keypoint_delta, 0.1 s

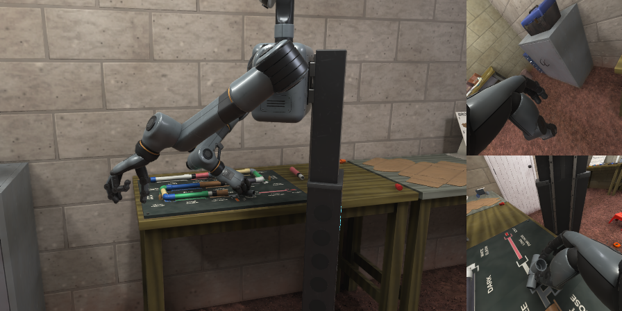R 40 492 1524, 32 73 61, 79 15 -59, 10, tips 17 27 124, 25 64 124, 6 44 67, -13 41 60. L -281 359 1028, 0 100 -1, 99 0 -15, 56, tips 16 -11 123, 27 -83 124, 6 -83 124, -13 -40 67. Base. Camera 543, 0 23 97, 100 0 0

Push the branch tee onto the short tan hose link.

R504492508496525470479521481t501505499i500495499m500500500r500500500 L500500500504500500495500501t500500500i500500500m500500500r500500500 B500500500
